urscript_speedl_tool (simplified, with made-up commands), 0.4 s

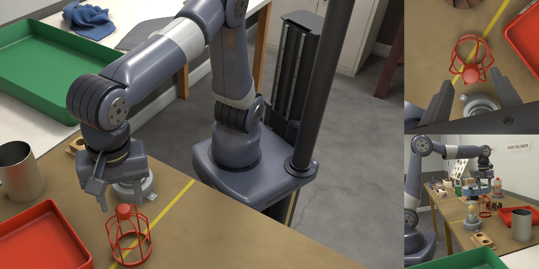R -145 539 432, 0 100 1, -97 1 -26, 50. Camera 705, 0 66 75, 100 0 0

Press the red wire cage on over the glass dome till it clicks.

speedl(in_tool([0.004, 0.000, 0.064, -0.01, -0.01, -1.09]), a=5)
rq_move(231)
